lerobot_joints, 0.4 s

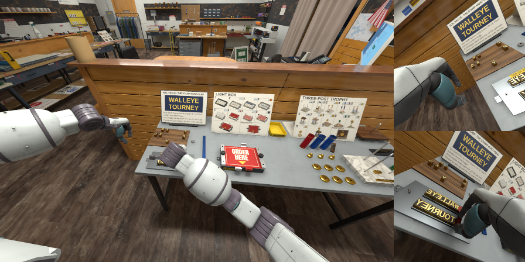R joints 41 6 -59 107 -3 -99 60, 562 160 45, 0 0 -100, 100 -3 0, 7, tips 21 41 153, 23 79 154, 9 56 78. L joints 69 82 -72 114 55 -51 46, 609 466 162, -1 0 -100, -100 -5 1, 15, tips 21 -33 153, 23 -83 155, 9 -54 93. Torso joints 551. Base. Head 7 42. Camera 134 10 688, 74 9 -67, 12 -99 0
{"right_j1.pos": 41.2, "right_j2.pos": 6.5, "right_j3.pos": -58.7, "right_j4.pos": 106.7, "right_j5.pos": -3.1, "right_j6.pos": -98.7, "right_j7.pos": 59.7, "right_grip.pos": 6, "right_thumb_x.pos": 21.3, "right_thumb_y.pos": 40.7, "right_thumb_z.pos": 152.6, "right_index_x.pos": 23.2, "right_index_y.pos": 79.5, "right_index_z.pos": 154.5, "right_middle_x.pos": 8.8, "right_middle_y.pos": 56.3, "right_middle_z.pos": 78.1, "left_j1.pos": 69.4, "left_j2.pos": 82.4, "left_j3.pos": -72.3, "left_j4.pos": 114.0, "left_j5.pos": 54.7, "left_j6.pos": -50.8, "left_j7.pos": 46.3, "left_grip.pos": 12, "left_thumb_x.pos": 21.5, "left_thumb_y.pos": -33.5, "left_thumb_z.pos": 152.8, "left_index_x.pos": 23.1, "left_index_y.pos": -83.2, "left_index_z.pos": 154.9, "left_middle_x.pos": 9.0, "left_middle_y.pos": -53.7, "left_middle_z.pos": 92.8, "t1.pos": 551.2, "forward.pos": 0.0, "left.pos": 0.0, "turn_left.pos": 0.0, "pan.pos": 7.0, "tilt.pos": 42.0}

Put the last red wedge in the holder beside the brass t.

{"right_j1.pos": 40.7, "right_j2.pos": 6.4, "right_j3.pos": -59.0, "right_j4.pos": 106.0, "right_j5.pos": -3.6, "right_j6.pos": -97.8, "right_j7.pos": 60.0, "right_grip.pos": 0, "right_thumb_x.pos": 23.2, "right_thumb_y.pos": 53.3, "right_thumb_z.pos": 148.8, "right_index_x.pos": 25.1, "right_index_y.pos": 66.1, "right_index_z.pos": 150.9, "right_middle_x.pos": 8.8, "right_middle_y.pos": 56.4, "right_middle_z.pos": 78.0, "left_j1.pos": 69.4, "left_j2.pos": 82.3, "left_j3.pos": -72.3, "left_j4.pos": 114.1, "left_j5.pos": 54.7, "left_j6.pos": -50.9, "left_j7.pos": 46.3, "left_grip.pos": 13, "left_thumb_x.pos": 21.2, "left_thumb_y.pos": -33.3, "left_thumb_z.pos": 152.8, "left_index_x.pos": 23.1, "left_index_y.pos": -83.1, "left_index_z.pos": 154.9, "left_middle_x.pos": 8.9, "left_middle_y.pos": -53.8, "left_middle_z.pos": 92.2, "t1.pos": 551.2, "forward.pos": -0.1, "left.pos": 0.2, "turn_left.pos": 0.0, "pan.pos": 7.0, "tilt.pos": 42.0}
